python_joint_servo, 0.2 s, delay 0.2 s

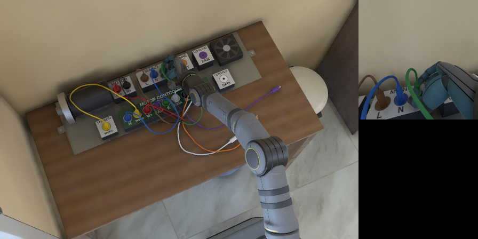R joints 17 61 25 68 -12 -7 44, 749 48 63, 47 60 -64, 83 -55 10, 3, tips 16 28 90, 16 48 91, 5 38 53. Torso joints 492. Base. Camera 89 265 1424, 32 -13 -94, -41 -91 -1
arm.servo_j([0.292, 1.073, 0.442, 1.188, -0.202, -0.122, 0.775])
arm.gripper.move(0.003)
arm.move_thumb(0.016, 0.028, 0.090)
arm.move_index(0.016, 0.048, 0.091)
arm.move_middle(0.005, 0.038, 0.053)
torso.move(0.492)
base.move(0.000, 0.000, 0.000)

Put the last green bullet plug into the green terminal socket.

arm.servo_j([0.266, 1.093, 0.399, 1.215, -0.204, -0.238, 0.749])
arm.gripper.move(0.000)
arm.move_thumb(0.017, 0.048, 0.078)
arm.move_index(0.019, 0.029, 0.078)
arm.move_middle(0.005, 0.037, 0.053)
